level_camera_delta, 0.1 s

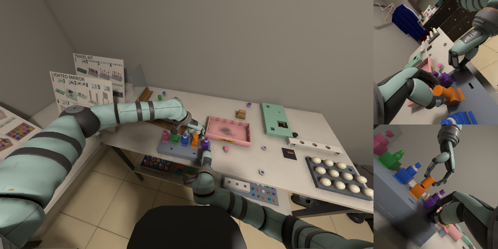R 94 564 284, 15 82 56, 21 -58 79, 0, tips 13 44 102, 22 39 103, 4 36 100. L 44 506 356, -1 100 0, -100 -1 -4, 20, tips 13 -24 105, 20 -57 105, 5 -56 105. Base. Head 0 45. Camera 617, 0 76 65, 100 0 0

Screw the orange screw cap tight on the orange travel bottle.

R500501501500500500500t496492502i502499500m500504503 L501501499500543499485t500489497i499506499m500504499 B500500500
